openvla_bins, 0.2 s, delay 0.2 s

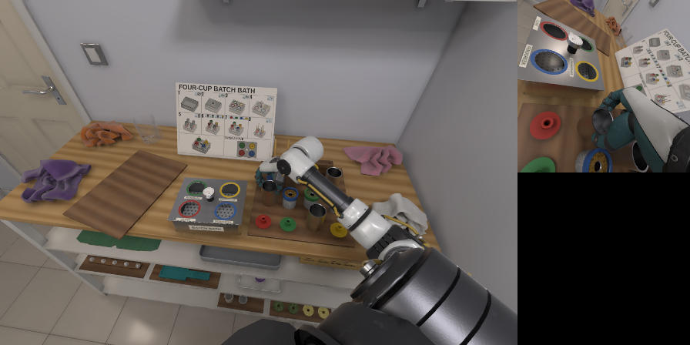R 37 48 813, 0 71 70, -79 -42 43, 48, tips 15 15 124, 24 78 125, 6 78 125, -10 40 65, -21 39 58. Base. Head -37 45. Camera 695, 0 -71 -70

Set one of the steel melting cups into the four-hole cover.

121 105 103 129 125 126 85 128 129 129 128 127 128 128 127 128 128 128 127 128 128 127 128 128 128 128 128
